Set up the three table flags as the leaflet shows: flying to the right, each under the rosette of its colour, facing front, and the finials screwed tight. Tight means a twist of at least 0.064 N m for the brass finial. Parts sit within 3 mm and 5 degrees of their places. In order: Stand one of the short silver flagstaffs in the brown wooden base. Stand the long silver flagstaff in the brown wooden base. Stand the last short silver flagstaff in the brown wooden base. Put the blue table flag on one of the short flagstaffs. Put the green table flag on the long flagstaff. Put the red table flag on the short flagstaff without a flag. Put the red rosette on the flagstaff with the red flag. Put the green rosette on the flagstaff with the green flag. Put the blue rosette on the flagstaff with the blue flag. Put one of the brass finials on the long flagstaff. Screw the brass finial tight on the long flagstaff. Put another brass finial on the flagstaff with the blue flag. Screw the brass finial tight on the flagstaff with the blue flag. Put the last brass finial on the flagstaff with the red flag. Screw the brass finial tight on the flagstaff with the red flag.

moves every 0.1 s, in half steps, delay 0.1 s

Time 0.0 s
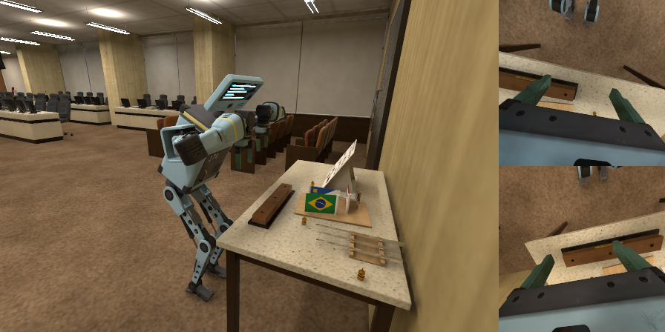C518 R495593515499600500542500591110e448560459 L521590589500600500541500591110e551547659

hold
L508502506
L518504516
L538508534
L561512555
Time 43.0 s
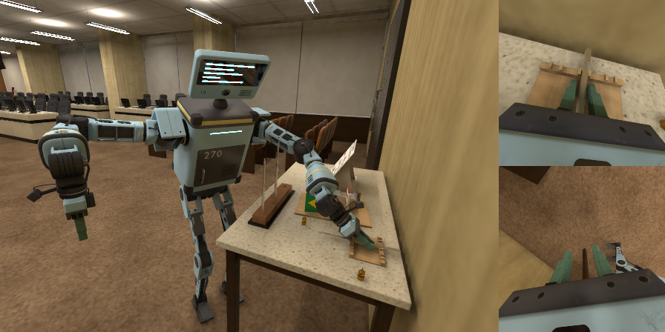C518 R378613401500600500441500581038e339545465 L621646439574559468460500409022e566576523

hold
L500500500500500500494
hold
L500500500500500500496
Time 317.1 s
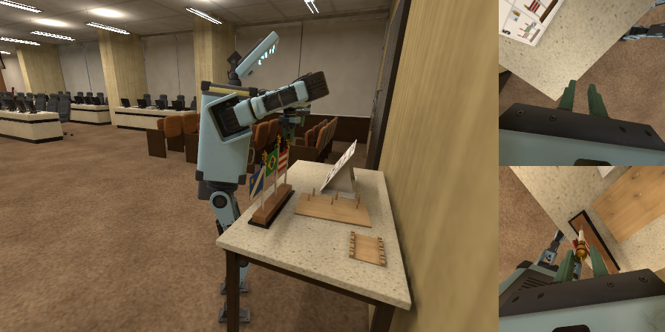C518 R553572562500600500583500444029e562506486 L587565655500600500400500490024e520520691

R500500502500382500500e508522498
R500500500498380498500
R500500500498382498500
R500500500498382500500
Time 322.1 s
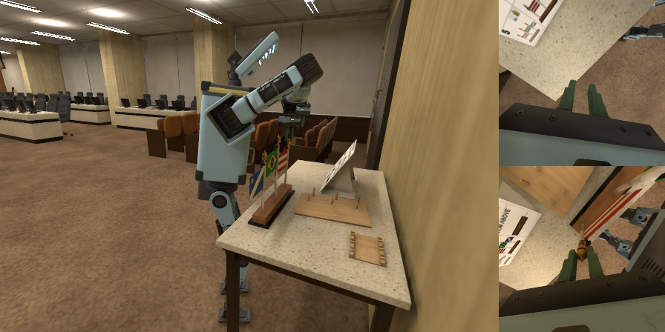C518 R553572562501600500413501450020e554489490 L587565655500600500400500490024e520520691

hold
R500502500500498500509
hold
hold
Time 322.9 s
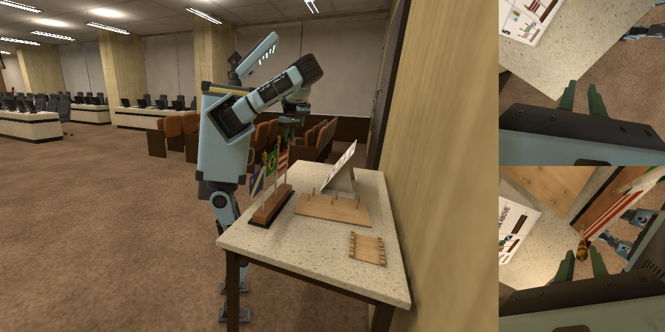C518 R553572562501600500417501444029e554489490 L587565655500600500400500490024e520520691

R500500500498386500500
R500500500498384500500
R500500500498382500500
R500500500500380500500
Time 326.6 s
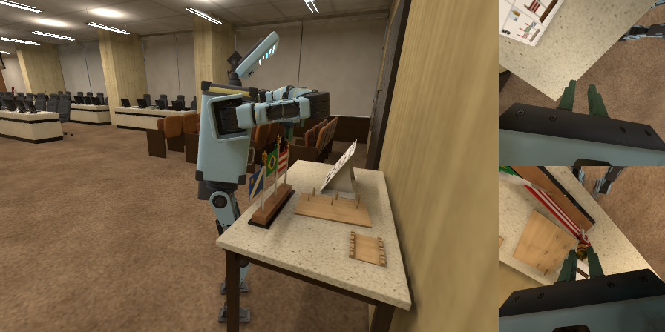C518 R553572562501600500458501591020e566520487 L587565655500600500400500490024e520520691

R500500500502618502500e496480498
R500500500502618500500
R500502500502618500500
R500502500502618500500
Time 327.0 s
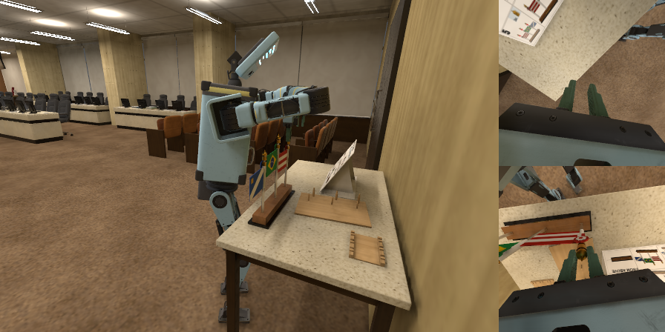C518 R553572562500600500553500585020e565515486 L587565655500600500400500490024e520520691

R500502500502618500500e494476498
R500502500502620500500
R500502500502620500500
R500502500502618500500
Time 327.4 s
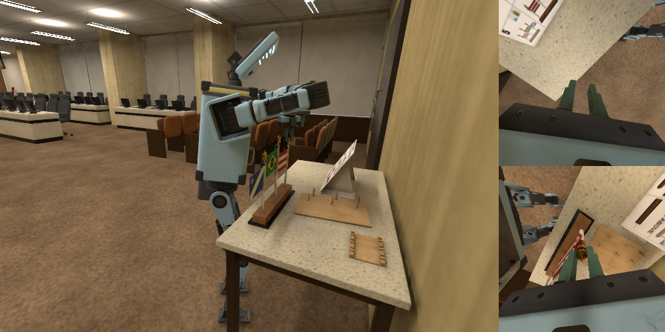C518 R553572562500600500599500512020e564510486 L587565655500600500400500490024e520520691

R500502500502618500500e490472502
R500502500502616500500
R500502500502618500500
R500502500502618500500
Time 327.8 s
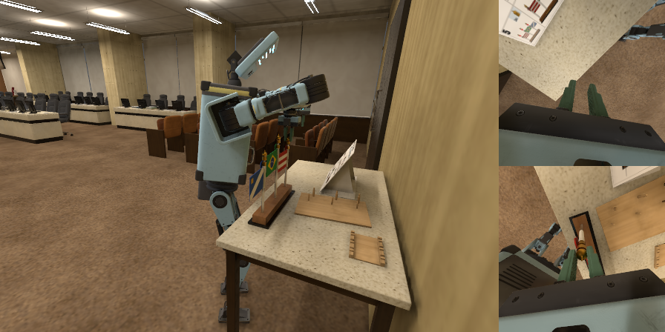C518 R553572562501600500573500431020e562505486 L586565655500600500400500490024e520520691

R500502500500618500500e488468506
R500502500502618500500
R500502500502618500500
R500502500502618502500e486466508
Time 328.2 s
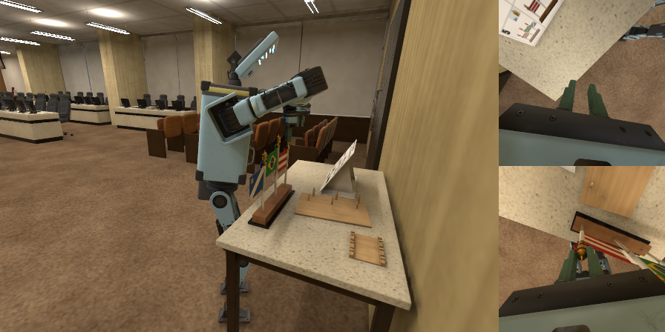C518 R553572562501600500493500400020e559498488 L587565655500600500400500490024e520520691

R502502500502618502500
R500502500500620500500
R500502500500612500500
R500502500502568500500
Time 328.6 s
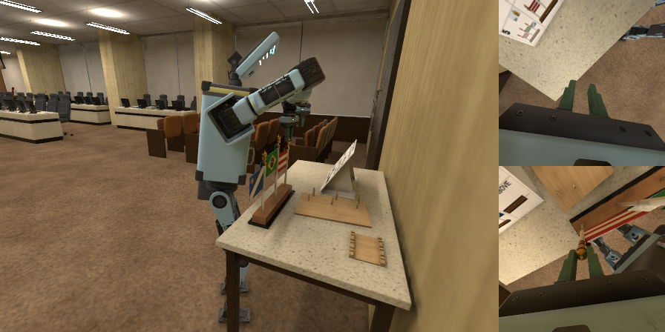C518 R553572562501600500425500433020e556492489 L587565655500600500400500490024e520521691

R500502498500524500500
R500502498500504500500
R502502500
R502502500500498500509
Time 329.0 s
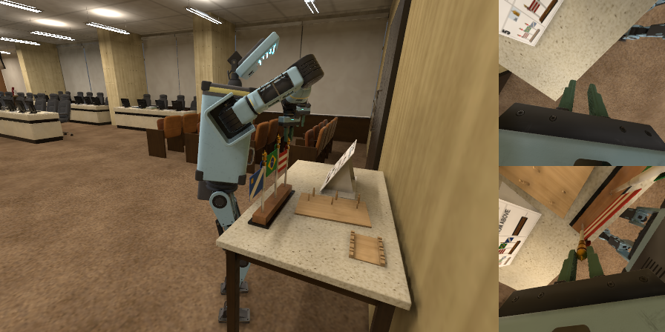C518 R553572562501600500413501451020e555490490 L587565655500600500400500490024e520521691

R500502500
hold
hold
R500498500500492500500
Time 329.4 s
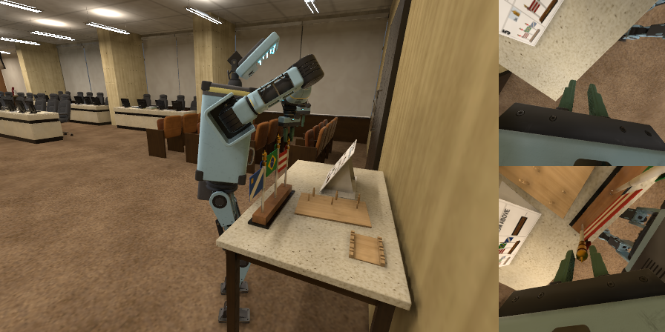C518 R553572562501600500413501450029e555490490 L587565655500600500400500490024e520521691

R500498500500450500500
R500500500500406500500
R500502500498386500500
R502500500498384500500
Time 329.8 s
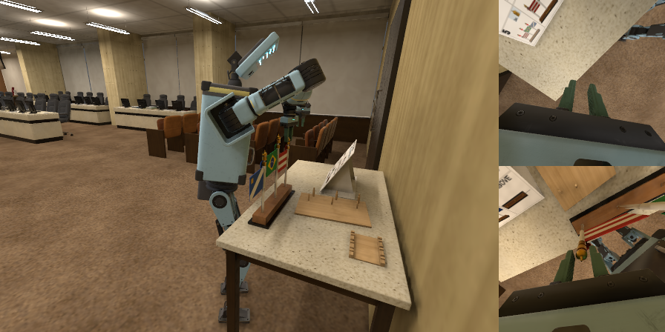C518 R553572562500600500455500411029e558495488 L587565655500600500400500490024e520521691

R500500502498382500500e512528494
R500500502500382500500
R500500500500382498500
R500502498498382500500
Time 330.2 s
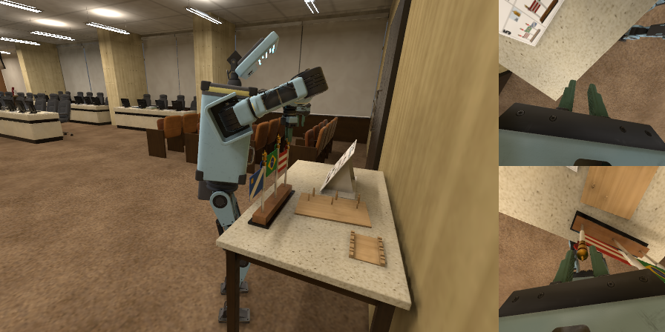C518 R553572562501600500530500405029e560500487 L587565655500600500400500490024e520520691

R500500500498382500500
R500500502498380500500
R500500500500382498500e508520498
R500500500500384500500
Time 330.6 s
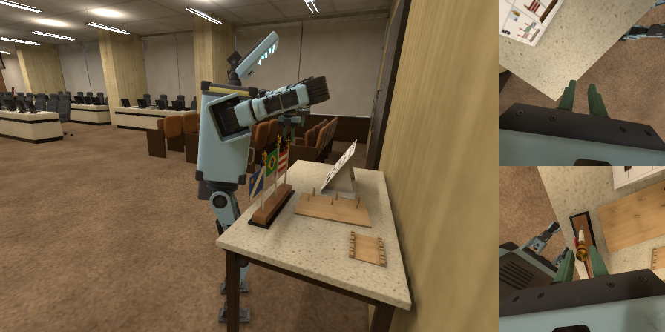C518 R553572562501600500593499463029e563507487 L587565655500600500400500490024e520520691

R500500500498382500500
R500498500498380498500
R500500500498382500500
R500500500498382500500e504518500
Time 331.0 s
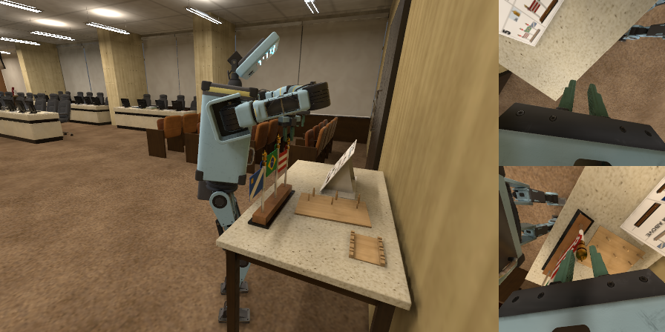C518 R553572562501600500582499558029e565514486 L587565655500600500400500490024e520521691

R500500500498382500500
R500500500498382500500
R500502500498382500500
R500500500500382500500
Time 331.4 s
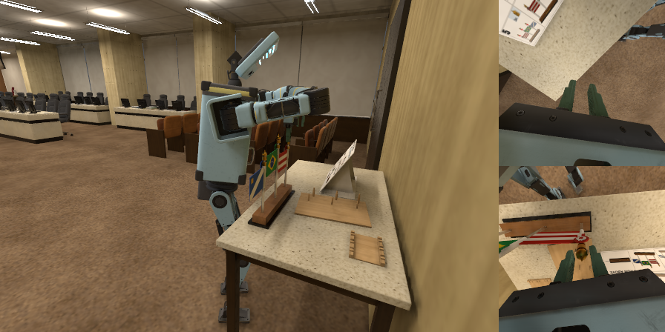C518 R553572562501600500508500600029e566518486 L587565655500600500400500490024e520520691

R500500500498382500500e502514500
R500500500498382498500
R500500502498382498500
R500500500498392500497
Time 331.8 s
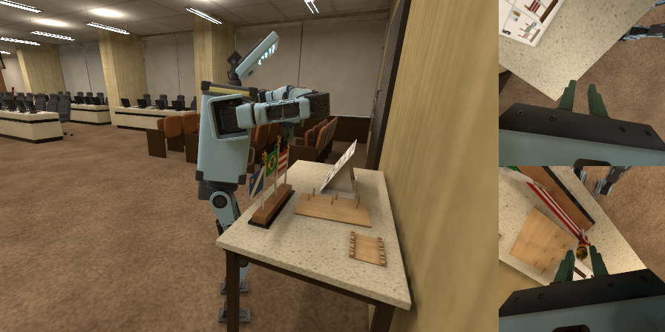C518 R553572562501600500427501569029e566522486 L587565655500600500400500490024e520520691

R500500500500432500500
R500500500500476500497
hold
R500500500500500500497
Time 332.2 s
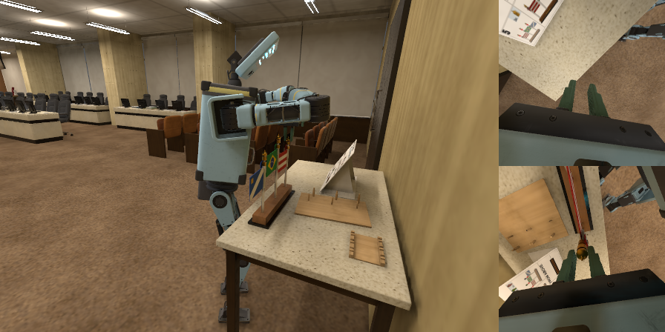C518 R553572562501600500410500544023e567523487 L587565655500600500400500490024e520520691

hold
R500500500500500500497
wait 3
R500500500500550500500
R500500500500598500500e498480500
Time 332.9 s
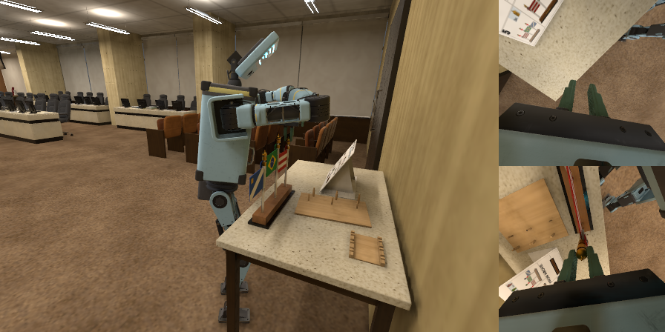C518 R553572562501600500412501548020e566523487 L587565655500600500400500490024e520520691

R500500500502616502500
R500500500502618502500
R500500500502618500500
R500500500502618500500e494476498
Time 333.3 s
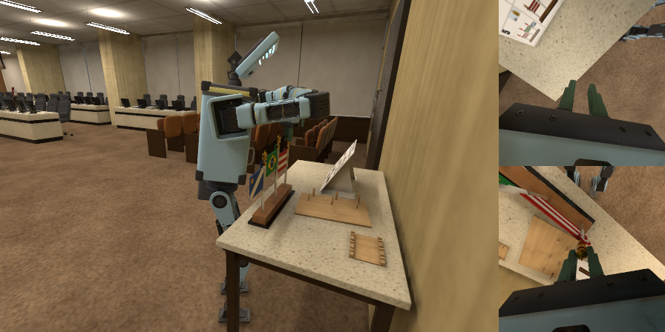C518 R553572562500600500468500595020e566520486 L587565655500600500400500490024e520520691

R500500500502618500500
R500500500502618500500
R500500500502618500500
R500500500502618500500e494476498
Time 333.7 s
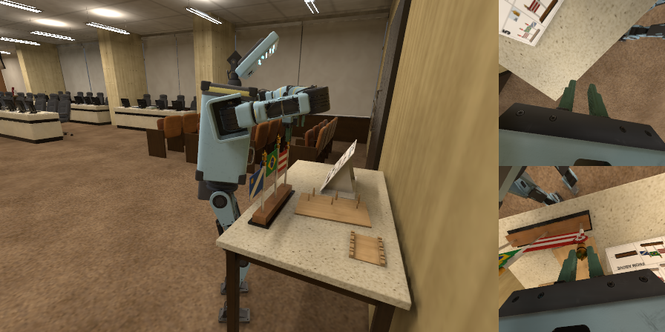C518 R553572562501600500553500585020e565515486 L587565655500600500400500490024e520520691

R500500500502618500500
R500500500502618500500
R500502500502620500500
R500502500502620500500e492472500
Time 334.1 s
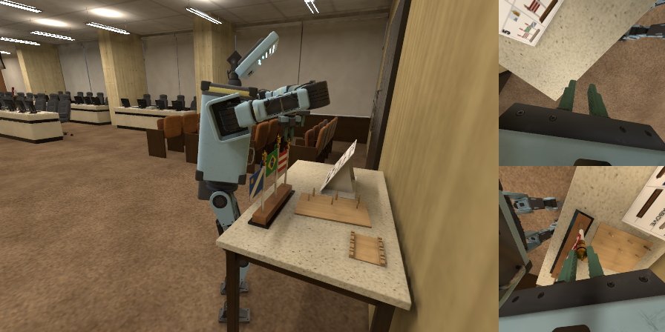C518 R553572562501600500599499513020e564511486 L587565655500600500400500490024e520520691

R500502500502618500500
R500502500502618500500
R500502500502618500500
R500502500502620500500e488468506
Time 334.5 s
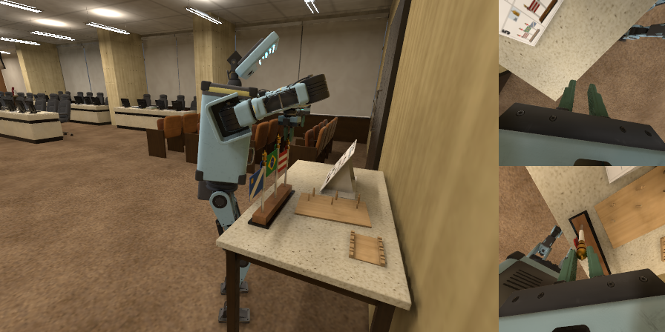C518 R553572562501600500573500431020e562505487 L587565655500600500400500490024e520520691

R500502500502618500500
R500502500502618500500
R500502500502618500500
R500502500502618502500e482466510
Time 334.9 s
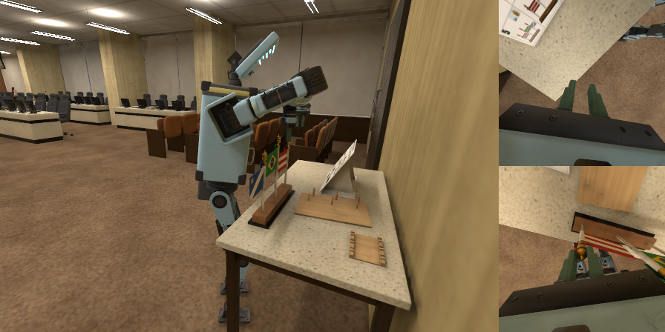C518 R553572562501600500493500400020e559499488 L587565655500600500400500490024e520520691

R500502500502618502500
R502502500500610500500
R502502498500570500500
hold
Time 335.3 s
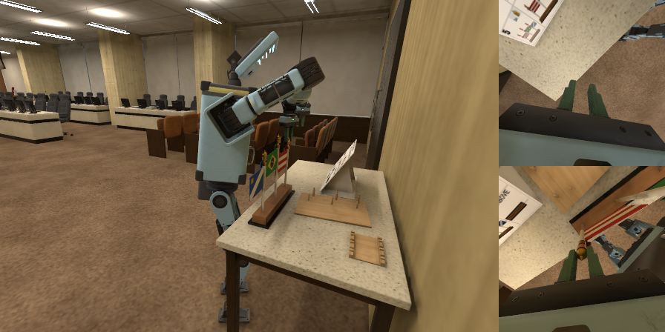C518 R553572562501600500420501440020e556491490 L586565655500600500400500490024e520520691

hold
R500502500
R500502500500500500509
hold
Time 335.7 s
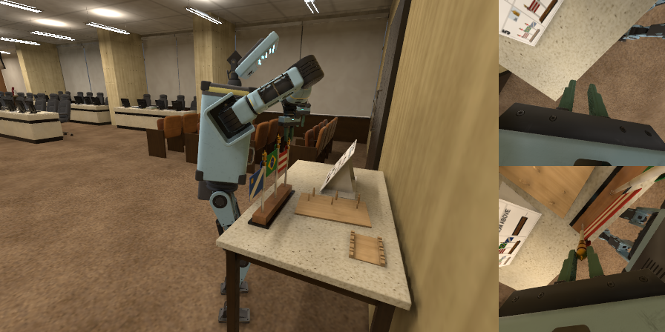C518 R553572562501600500413501450020e555490490 L587565655500600500400500490024e520520691

hold
hold
R500498502500490500500
R500498502500450500500
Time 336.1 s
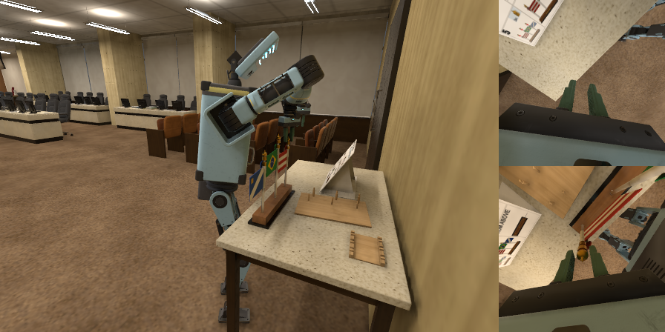C518 R553572562501600500414500450029e555491490 L587565655500600500400500490024e520520691

R500500500500406500500
R500500498498386500500
R500500500498382498500
R500500500498382498500
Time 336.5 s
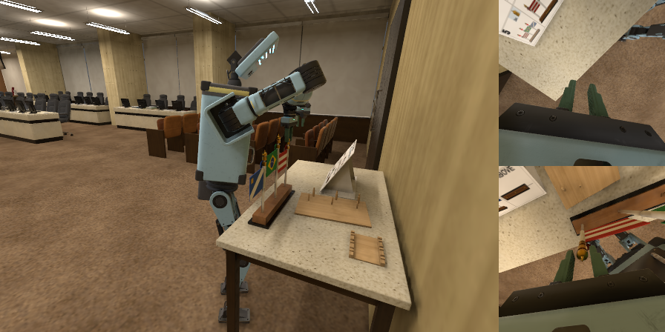C518 R553572562500600500455500411029e558496488 L587565655500600500400500490024e520520691

R500500500498382500500
R500500500498382500500e512526494
R500500500500382500500
R500500500498380500500
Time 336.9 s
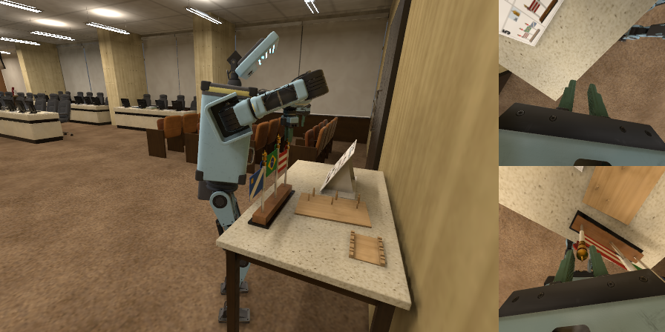C518 R553572562501600500540500408029e561503487 L587565655500600500400500490024e520520691

R500500500498382500500
R500500502498384500500e506522498
R500500500498382500500
R500500500500382500500
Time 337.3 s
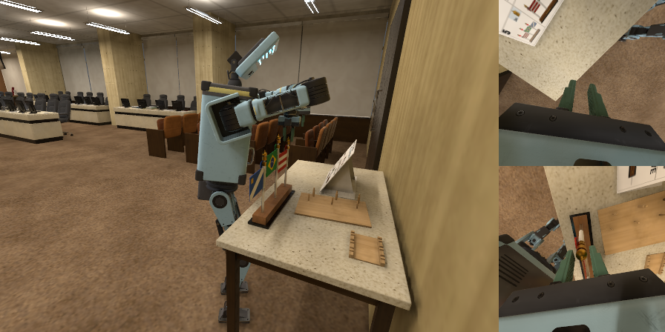C518 R553572562501600500599499484029e563510486 L587565655500600500400500490024e520520691

R500502500500382500500
R500500500498382500500
R500500500498382498500e506516502
R500500500498382500500
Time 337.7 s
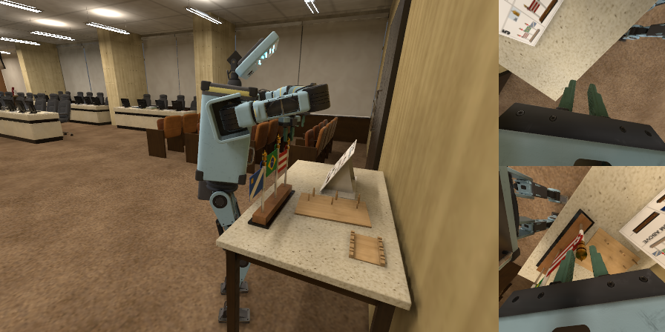C518 R553572562500600500582500557029e565514486 L587565655500600500400500490024e520520691

R500500500498382500500
R500498500498382500500
R500500500498382500500e502514500
R500500500500384500500
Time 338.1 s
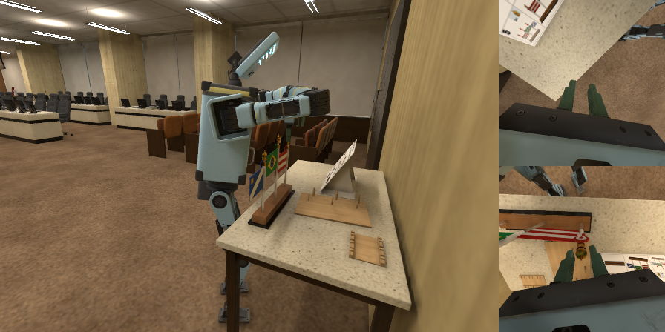C518 R553572562500600500496500600029e566519486 L587565655500600500400500490024e520520691

R500500502500382500500
R500502500498382498500
R500500500498390498496
R498500500498432500500
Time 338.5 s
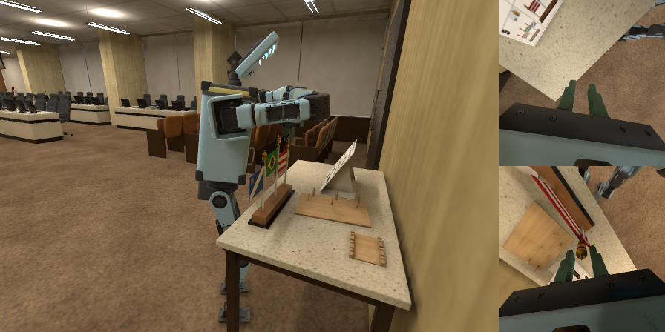C518 R553572562501600500427500569029e566522486 L587565655500600500400500490024e520520691

R500500500500476500496
R500500500500496500500
R500500500500500500496
hold
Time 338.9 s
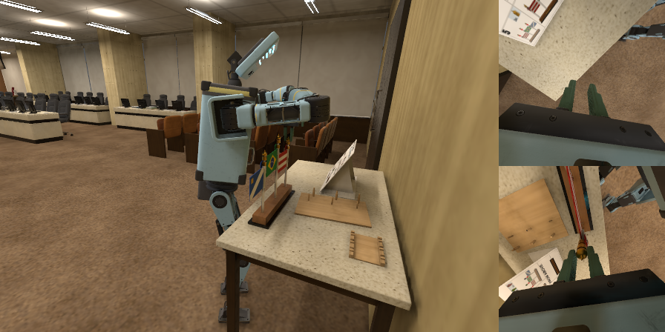C518 R553572562501600500410500543021e567524487 L587565655500600500400500490024e520520691

hold
hold
R500500500500548500496e498486498
R500500500502598500500
R500500500502616500500
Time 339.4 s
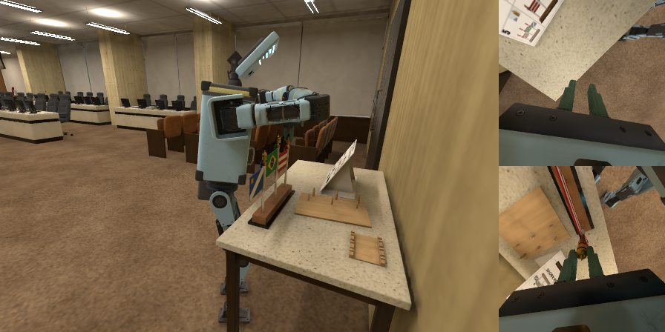C518 R553572562501600500424501564020e567523487 L587565655500600500400500490024e520520691

R500500500502616502500
R500500500502616502500e496480498
R500500500502616500500
R500500500502618500500
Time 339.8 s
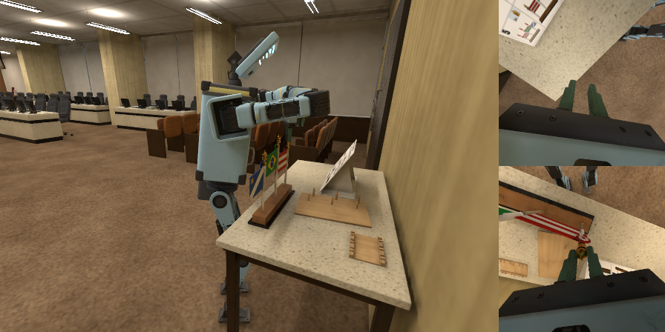C518 R553572562501600500511500599020e566518486 L587565655500600500400500490024e520520691

R500500500502616500500
R500500500504616500500e494478498
R500500502504616500500
R500500500502618500500
